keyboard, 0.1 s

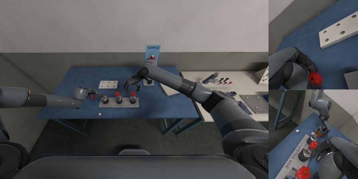R -12 521 404, 1 100 -4, -100 1 3, 55, tips 17 11 124, 27 82 125, 6 82 125, -13 40 66. L -366 659 437, -1 100 -1, 37 0 -93, 28, tips 17 -24 123, 25 -68 125, 6 -69 125, -13 -40 61. Base. Head 0 52. Camera 696, 0 79 62, 100 0 0

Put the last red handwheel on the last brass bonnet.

L> r21 x15
